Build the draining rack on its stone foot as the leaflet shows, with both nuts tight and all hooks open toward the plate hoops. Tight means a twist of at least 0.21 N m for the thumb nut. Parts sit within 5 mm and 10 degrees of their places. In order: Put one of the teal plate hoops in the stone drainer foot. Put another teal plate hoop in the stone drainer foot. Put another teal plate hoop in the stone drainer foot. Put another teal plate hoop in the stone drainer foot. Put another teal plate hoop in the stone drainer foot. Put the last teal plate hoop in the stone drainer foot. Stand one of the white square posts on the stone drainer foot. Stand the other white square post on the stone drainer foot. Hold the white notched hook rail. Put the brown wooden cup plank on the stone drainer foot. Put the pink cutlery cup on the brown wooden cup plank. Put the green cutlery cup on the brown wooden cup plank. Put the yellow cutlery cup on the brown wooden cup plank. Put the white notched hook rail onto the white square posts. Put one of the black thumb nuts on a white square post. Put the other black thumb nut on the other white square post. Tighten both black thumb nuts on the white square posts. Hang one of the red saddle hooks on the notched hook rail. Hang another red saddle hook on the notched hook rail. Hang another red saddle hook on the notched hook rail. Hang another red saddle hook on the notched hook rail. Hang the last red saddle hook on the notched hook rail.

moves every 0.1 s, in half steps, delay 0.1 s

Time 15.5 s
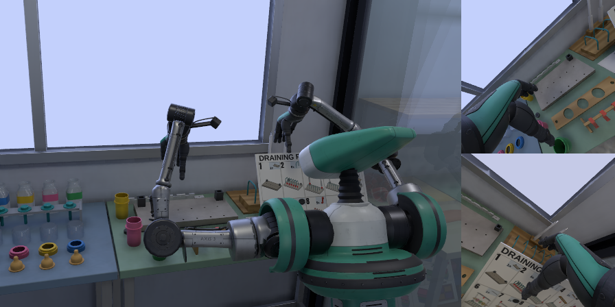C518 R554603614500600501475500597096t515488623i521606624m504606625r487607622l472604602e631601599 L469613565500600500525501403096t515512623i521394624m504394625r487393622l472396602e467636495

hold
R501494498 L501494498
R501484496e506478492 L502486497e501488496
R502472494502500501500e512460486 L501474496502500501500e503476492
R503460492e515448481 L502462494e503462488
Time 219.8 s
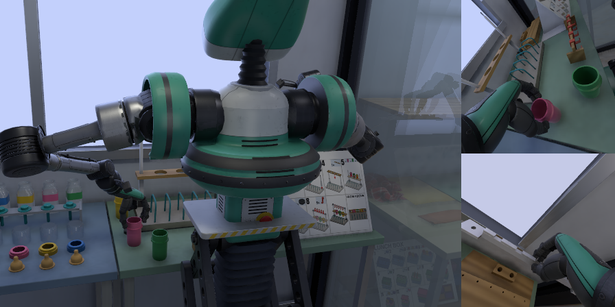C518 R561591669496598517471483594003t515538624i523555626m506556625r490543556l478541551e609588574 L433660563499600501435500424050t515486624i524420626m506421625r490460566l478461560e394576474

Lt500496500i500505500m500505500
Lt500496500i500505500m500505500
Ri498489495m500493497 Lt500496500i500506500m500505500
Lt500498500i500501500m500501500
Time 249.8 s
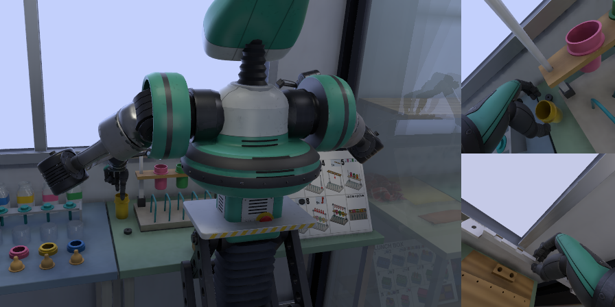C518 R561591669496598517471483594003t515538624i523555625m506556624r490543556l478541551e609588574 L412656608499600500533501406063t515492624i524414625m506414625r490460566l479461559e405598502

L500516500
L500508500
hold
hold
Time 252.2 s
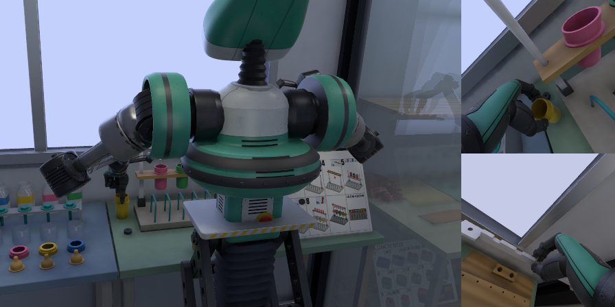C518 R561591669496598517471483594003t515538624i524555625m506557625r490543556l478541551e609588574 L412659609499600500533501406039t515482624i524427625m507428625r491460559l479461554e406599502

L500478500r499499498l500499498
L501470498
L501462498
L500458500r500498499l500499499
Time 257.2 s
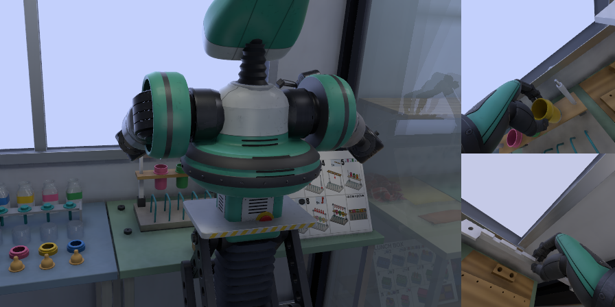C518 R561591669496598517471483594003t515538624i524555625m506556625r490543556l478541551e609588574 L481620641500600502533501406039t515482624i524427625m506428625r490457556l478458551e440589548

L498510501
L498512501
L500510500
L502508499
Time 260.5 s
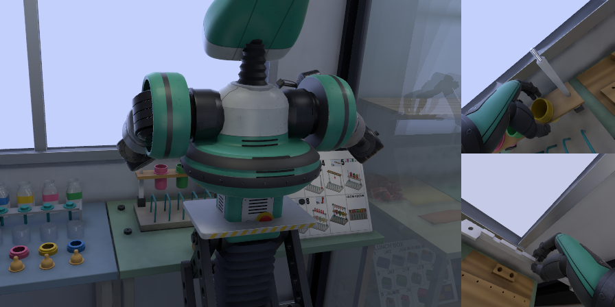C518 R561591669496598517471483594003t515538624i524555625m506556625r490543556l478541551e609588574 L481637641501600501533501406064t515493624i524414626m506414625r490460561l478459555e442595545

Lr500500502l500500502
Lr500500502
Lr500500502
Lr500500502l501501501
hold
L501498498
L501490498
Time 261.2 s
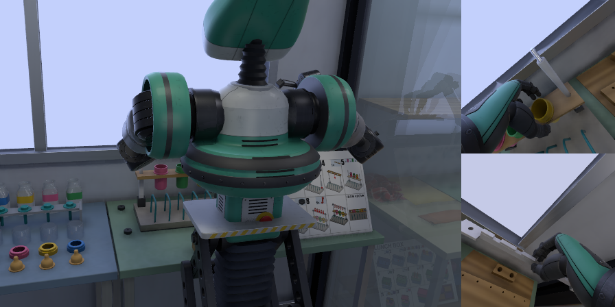C518 R561591669496598517471483594003t515538624i524555625m506556625r490543556l478541551e609588574 L481637641501600501533501406064t515493624i524414626m506414625r490460566l479461560e442595545

L498478499
L498456499
L495438497500502500500t500497500i500502500m500503500
L483432487500506500500t500492500i500507500m500505500e470478502
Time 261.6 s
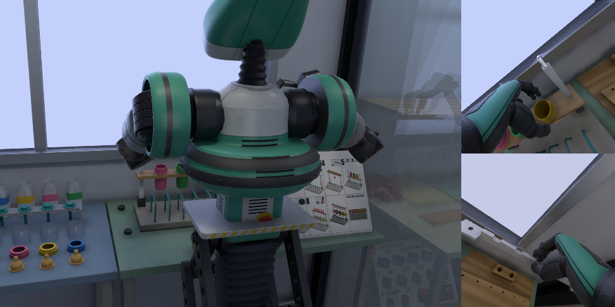C518 R561591669496598517471483594003t515538624i524555625m506556625r490543556l478541551e609588574 L481630641501600502533501405064t515493624i524414626m506414625r490460566l479461560e441593546

L467438477500508500500t500490500i500510500m500505500
L445458458500510500500t500496500i500504500m500505500
L426482443500512500500t500497500i500503500m500505500
L413500431498512501500i500502500m500501500
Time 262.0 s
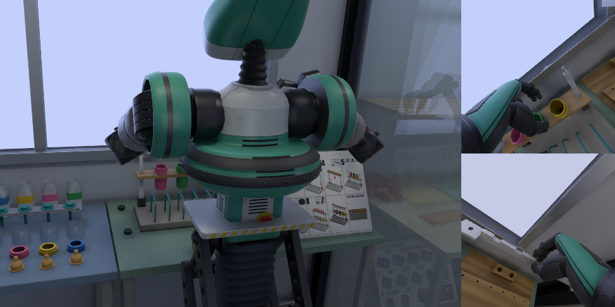C518 R561591669496598517471483594003t515538624i524555625m506556625r490543556l478541551e609588574 L473619634501600502527502404049t515485624i524422626m506420625r490460566l479461560e428592540

R497498497 L406508427498512501500t501491499i499506499m500503499r500500499l500500498e412506420
R487498494 L404512425498512499500t500499500i500501500m500501500r500500501l500500499e412500410
R470498490 L404512425500512500500i500499500m500502500e418494403
R443496481 L404514425498512499500l500500501e425486401
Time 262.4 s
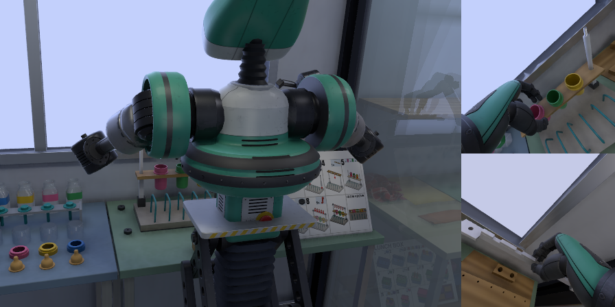C518 R560591668496598517471483594003t515538624i524555625m506556625r490543556l478541551e609588574 L456620620500600501519501402040t515480624i523426625m506423625r490460565l479461559e414593526

R419496470 L403514428498512499500t500501500e434474399
R400496463 L398514440498512499500e443466404
R390494462 L395514453499512502500e455460413
R386498461498500501500 L390514468498512501500e465460429
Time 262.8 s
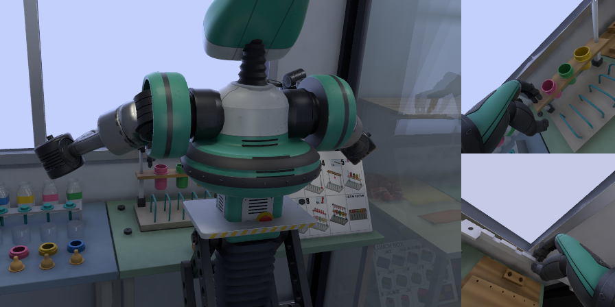C518 R541591661496598517471483594003t515538624i524555625m506556625r490543556l478541551e600591578 L433624603500600501509501400044t515483624i524424625m506424625r490460567l479461560e398586500

R386496461 L385514481498512499500
R387498459 L381514489500512500500
R387496459 L380514491500512500500
R387496459 L380514491500512500500
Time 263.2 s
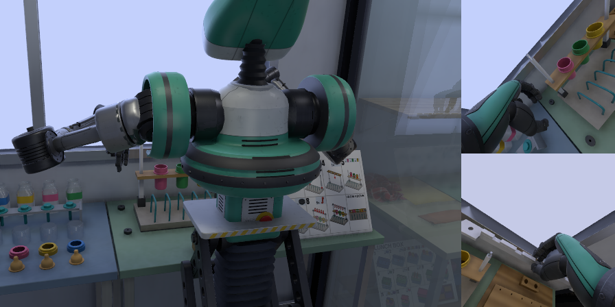C518 R517591652495599516471484594003t515538624i524555625m506556625r490543556l478541551e585593583 L409626599500600500500500400044t515483624i524424625m506424625r490460567l479461560e394579490

R387496459498502501500 L382512491500510500500
R387496459e419490517 L391512491500510500500
R387496459 L405510493499510502500
R389496460 L431508494499508502500
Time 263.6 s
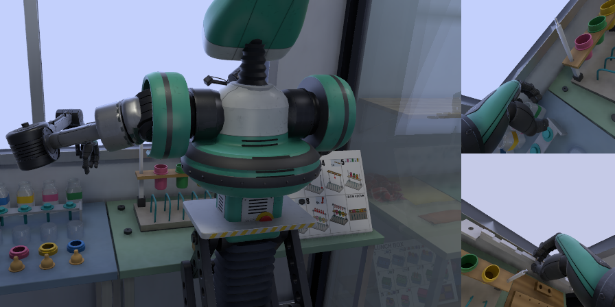C518 R496590644495599515472485595003t515538624i524555625m506556625r490543556l478541551e572593586 L387629597501600500494500400044t515483624i524424625m506424625r490460567l479461560e394578490

R393498461 L457506497
R404504464e436474508 L480500499
R421510470e461464512 L494498498
R451518483e483472510
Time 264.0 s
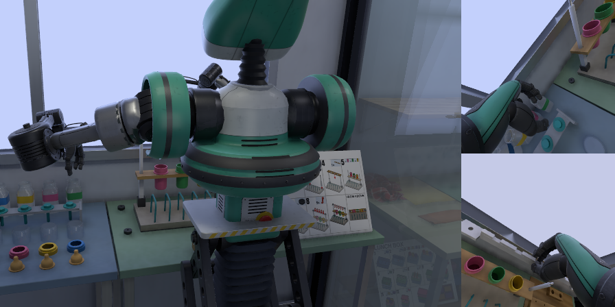C518 R471591635496599515472485595003t515538624i524555625m506556625r490543556l478541551e553587588 L376630595500600500490500400044t515483624i524424625m506424625r490460567l479461560e394578491

R475522491e495490503
R491522495
R499516498
hold
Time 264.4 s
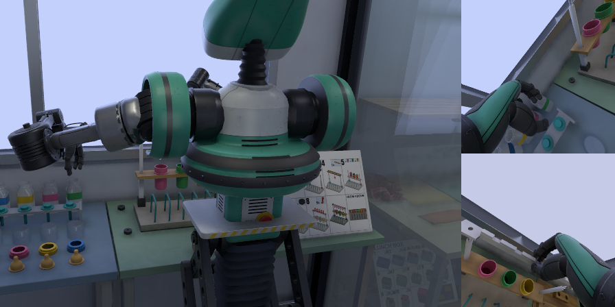C518 R466595633495599515472485595003t515538624i524555625m506556625r490543556l478541551e552586588 L376630595500600500490500400044t515483624i524424625m506424625r490460567l479461560e394578491

hold
hold
R499504502
R499508504t505520492i497487495
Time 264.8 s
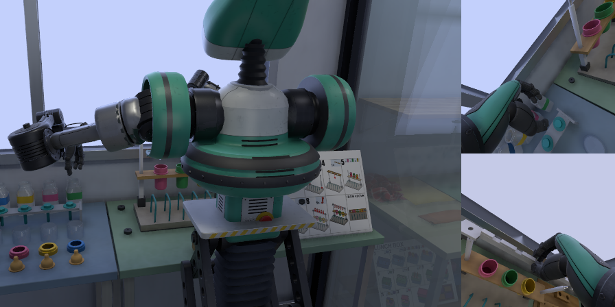C518 R466596633495599515472485595003t515538624i524555625m506556625r490543556l478541551e553586588 L376630595500600500490500400044t515483624i524424625m506424625r490460567l479461560e394578491

R499512504
R499514502
R499512502
R500508500
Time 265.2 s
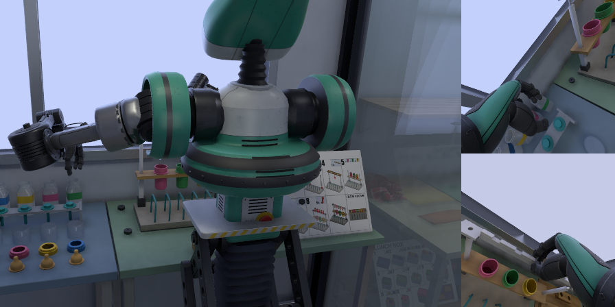C518 R465599634495599514472485595003t516538624i525554626m506556625r490543556l478541551e553587587 L376630595500600500490500400044t515483624i524424625m506424625r490460567l479461560e394578491

hold
hold
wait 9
R502500501
R502504501
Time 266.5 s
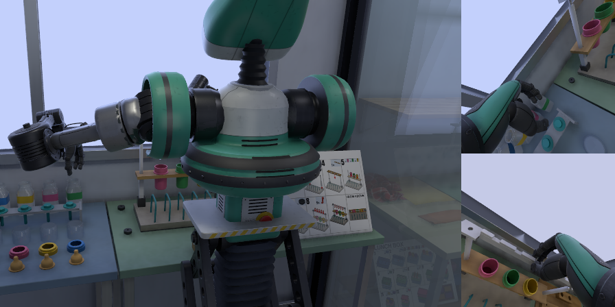C518 R465600634495599515472485595003t516538624i525554626m506556625r490543556l478541551e553588587 L376630595500600500490500400044t515483624i524424625m506424625r490460567l479461560e394578491

R500506500
R500506500
R501506498
hold
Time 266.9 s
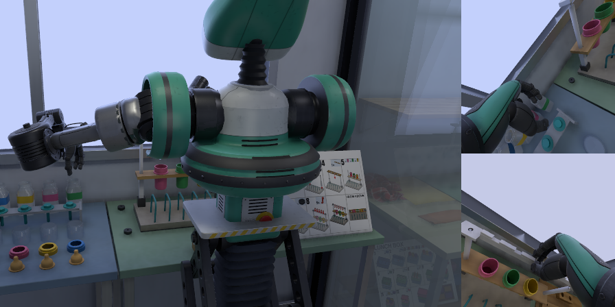C518 R465601634495599515472485595003t516538624i525555626m506556625r490543556l478541551e553588587 L376630595500600500490500400044t515483624i524424625m506424625r490460567l479461560e394578491

hold
R500498500
Rt504520492i496487494m500494498
hold
R500494500
R500490500
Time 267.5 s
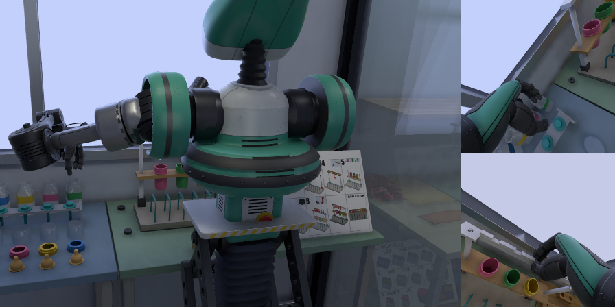C518 R465602634495599515472485595003t516538624i523555625m507556625r490543556l478541551e553588587 L376630595500600500490500400044t515483624i524424625m506424625r490460567l479461560e394578491

R501488498
R502488499
R500494500
R500500500
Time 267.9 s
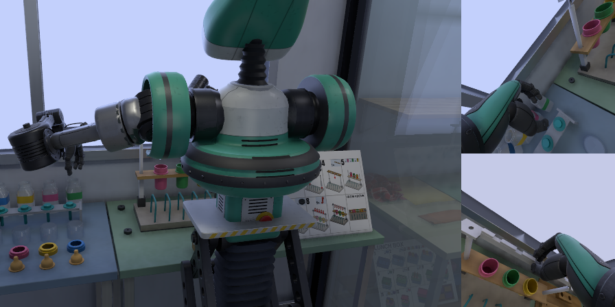C518 R465600634495599514472485595003t516538624i523555625m507556625r490543556l478541551e553588587 L376630595500600500490500400044t515483624i524424625m506424625r490460567l479461560e394578491

hold
hold
hold
hold
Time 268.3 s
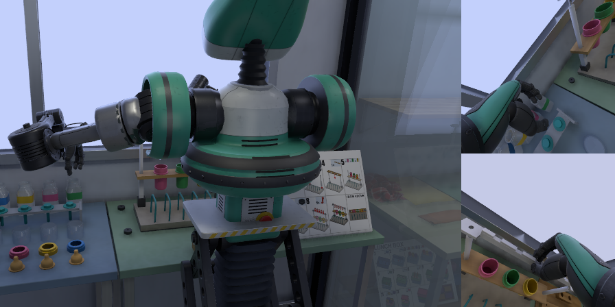C518 R465600634495599515472485595003t516538624i523555625m507556625r490543556l478541551e553588587 L376630595500600500490500400044t515483624i524424625m506424625r490460567l479461560e394578491

Rt504520492i498488495
hold
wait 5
R500500500
R500502500
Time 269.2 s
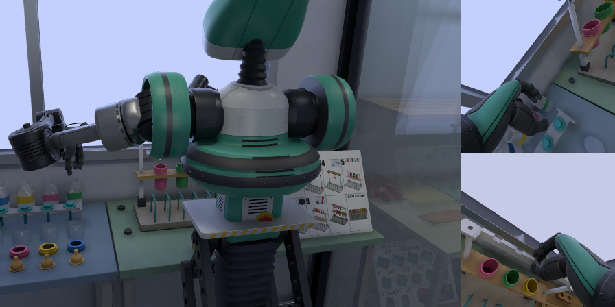C518 R465600634495599515472485595003t516538624i524555625m507556625r490543556l478541551e553588587 L376630595500600500490500400044t515483624i524424625m506424625r490460567l479461560e394578491

R500504500
hold
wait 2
R501500498
R501504498501500498500
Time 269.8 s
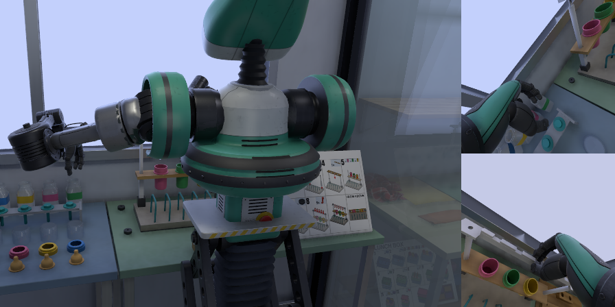C518 R465601634495599515472485595003t516538624i524555625m507556625r490543556l478541551e553588587 L376630595500600500490500400044t515483624i524424625m506424625r490460567l479461560e394578491

R500508500
R498512499
R500514500502500499500
R501514498
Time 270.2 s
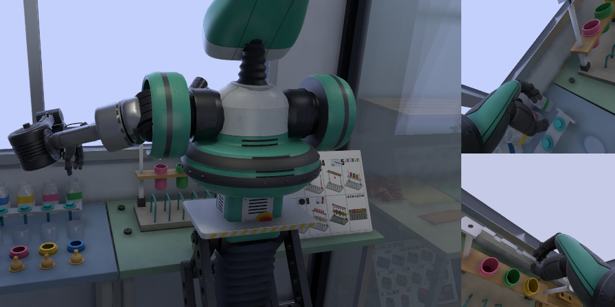C518 R465603634496599515472485595003t516538624i524555625m507556625r490543556l478541551e553589586 L376630595500600500490500400044t515483624i524424625m506424625r490460567l479461560e394578491

R500510500
R500504500
hold
hold
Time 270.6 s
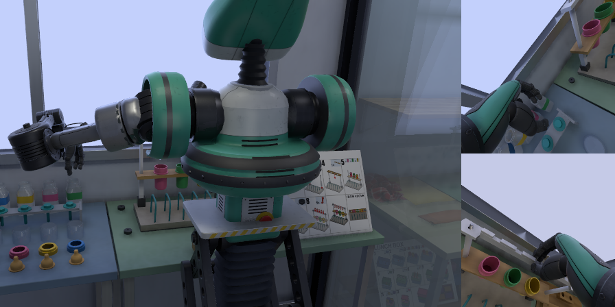C518 R465605634496599516472484595003t516538624i524555625m506556625r490543556l478541551e553590586 L376630595500600500490500400044t515483624i524424625m506424625r490460567l479461560e394578491

Rm499493497
hold
R500502500t503515494i497491496m500495497
Rt501505498i499497499m500498499
Rt500499500i500501500m500501500
Rt500499500i501501500m500502500
Rt500499500i500502500m500502500
Rt500498500i500502500m500503500
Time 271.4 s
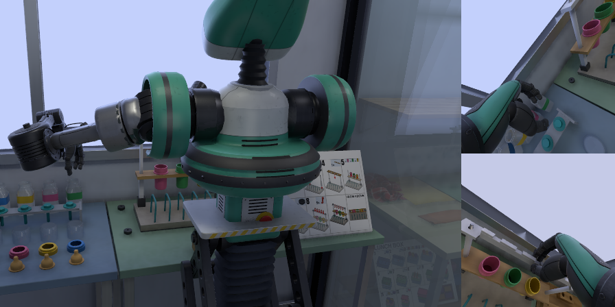C518 R465605634496599516472484595007t515535624i524557626m507558625r490543556l478541551e553590586 L376630595500600500490500400044t515483624i524424625m506424625r490460567l479461560e394578491

Rt500495500i500507500m500505500r500499501l500499501
Rt500492500i500509500m500507500r500500503l500499504
Rr500499504l500499503
Rl501499506
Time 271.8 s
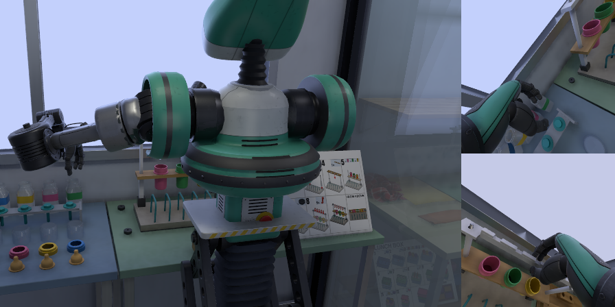C518 R465605634496599516472484595020t515529624i524564625m507564625r490543558l478540554e553590586 L376630595500600500490500400044t515483624i524424625m506424625r490460567l479461560e394578491

Rt500499500r500497504
Rr500498504l501499504
Rr500499505
Rr500500502
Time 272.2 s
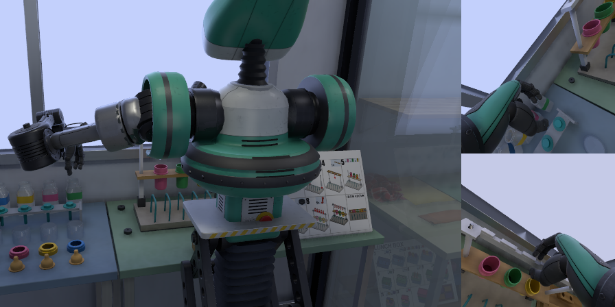C518 R465605634496599516472484595024t515527624i524566626m507566625r490540564l479539559e553590586 L376630595500600500490500400044t515483624i524424625m506424625r490460567l479461560e394578491

Rr500500502
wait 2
R500490500
R500480500
R497464495
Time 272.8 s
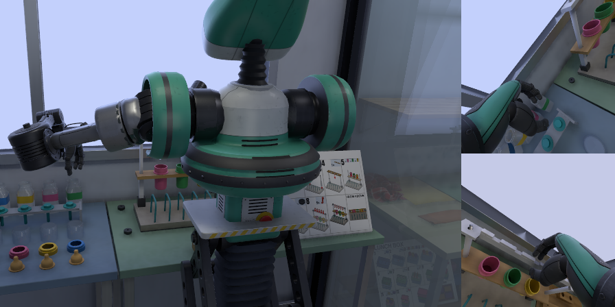C518 R465603634496599516472484595024t515527624i524566626m507566625r490540566l479539559e553589586 L376630595500600500490500400044t515483624i524424625m506424625r490460567l479461560e394578491

R493452488501498498500t500497500i500503500m499503500
R481452472499492498500t500492500i500508500m499509500
R467460454498486499500t500491500i500509500m500510500e476480504
R455484436496482499500t500493500e476492498
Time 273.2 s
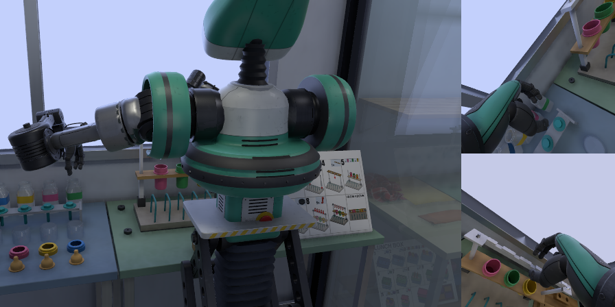C518 R462595630496599515468485594035t515522624i524572626m506572625r490540566l479539559e550586587 L376630595500600500490500400044t515483624i524424625m506424625r490460567l479461560e394578491

R449512428496478499500e473506491
R451544429494476498500
R455566436494474498500
R458582441494474498500
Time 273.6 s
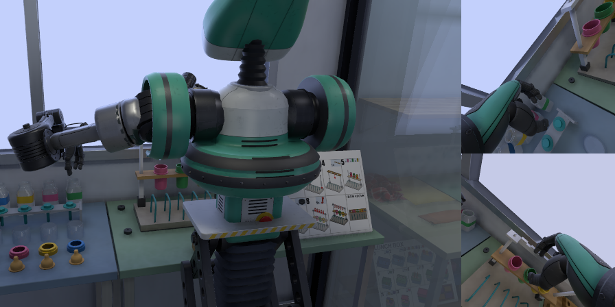C518 R451602613496599511451488586044t515517624i524576626m507577625r490540566l479539559e545589584 L376630595500600500490500400044t515483624i524424625m506424625r490460567l479461560e394578491

R460590442496476499500
R462592442496476499500 L500500500
R461592444496474499500
R461592444496474499500e492524477
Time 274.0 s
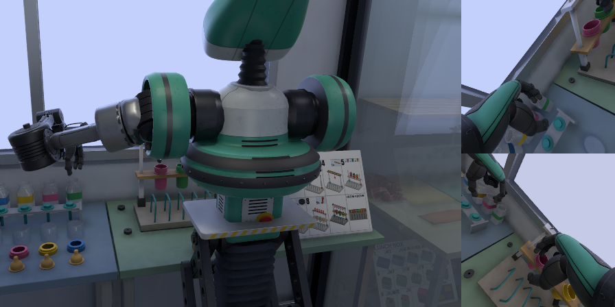C518 R442622601496600507436492576044t515517624i524576626m507577625r490540566l479539559e544597579 L376630595500600500490500400044t515483624i524424625m506424625r490460567l479461560e394578491

R459594443497476497500e488520476
R459594443495476497500e482520474
R459592443495474497500e478504488
R461590444496476499500e477484502
